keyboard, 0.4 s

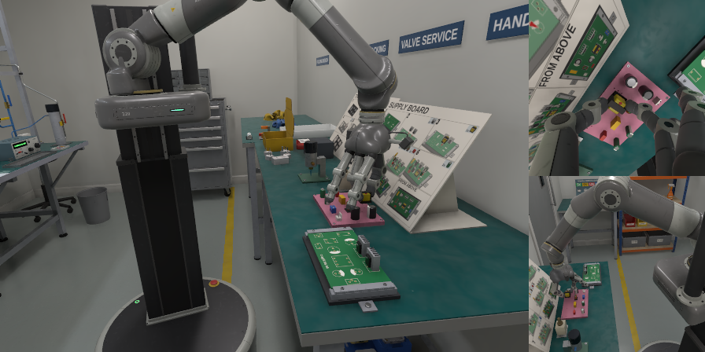R 249 293 732, -4 100 -4, -77 -5 -64, 26, tips 0 -26 175, 30 104 171, 0 24 177, -30 105 171. Base. Camera 1159, -1 31 95, 100 4 0

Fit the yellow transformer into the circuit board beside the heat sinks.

> a29 r46 s61 e22 x15 index 0 -6 2 ring 0 -4 2
